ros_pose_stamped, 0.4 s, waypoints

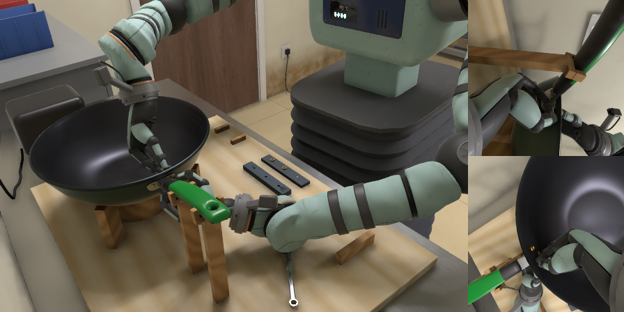R 577 -18 1018, 1 89 -46, 26 -45 -86, 0, tips 11 39 103, 18 41 105, 3 40 104. L 577 -3 1004, 14 -73 67, -86 24 44, 0, tips 15 -30 91, 16 -46 92, 6 -37 54. Base. Camera 831 484 1397, -52 -65 -56, -75 66 -7
right_pose: {position: {x: 0.5771, y: -0.0178, z: 1.0177}, orientation: {x: -0.848, y: -0.109, z: -0.069, w: 0.514}}
right_gripper: {position: 0.0000}
right_thumb: {thumb_x: 0.0110, thumb_y: 0.0393, thumb_z: 0.1029}
right_index: {index_x: 0.0179, index_y: 0.0411, index_z: 0.1046}
right_middle: {middle_x: 0.0032, middle_y: 0.0402, middle_z: 0.1039}
left_pose: {position: {x: 0.5766, y: -0.0033, z: 1.0045}, orientation: {x: 0.380, y: -0.147, z: 0.486, w: 0.773}}
left_gripper: {position: 0.0000}
left_thumb: {thumb_x: 0.0148, thumb_y: -0.0299, thumb_z: 0.0906}
left_index: {index_x: 0.0155, index_y: -0.0456, index_z: 0.0921}
left_middle: {middle_x: 0.0058, middle_y: -0.0367, middle_z: 0.0537}
base: {forward: 0.0000, left: 0.0000, turn_left: 0.000}

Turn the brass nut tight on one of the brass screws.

right_pose: {position: {x: 0.5776, y: -0.0165, z: 1.0159}, orientation: {x: -0.849, y: -0.109, z: -0.069, w: 0.513}}
right_thumb: {thumb_x: 0.0141, thumb_y: 0.0513, thumb_z: 0.0977}
right_index: {index_x: 0.0164, index_y: 0.0324, index_z: 0.1011}
right_middle: {middle_x: 0.0037, middle_y: 0.0380, middle_z: 0.1032}
left_pose: {position: {x: 0.5770, y: -0.0021, z: 1.0048}, orientation: {x: 0.400, y: -0.096, z: 0.439, w: 0.799}}
left_gripper: {position: 0.0038}
left_thumb: {thumb_x: 0.0148, thumb_y: -0.0267, thumb_z: 0.0905}
left_index: {index_x: 0.0154, index_y: -0.0491, index_z: 0.0924}
left_middle: {middle_x: 0.0057, middle_y: -0.0367, middle_z: 0.0553}
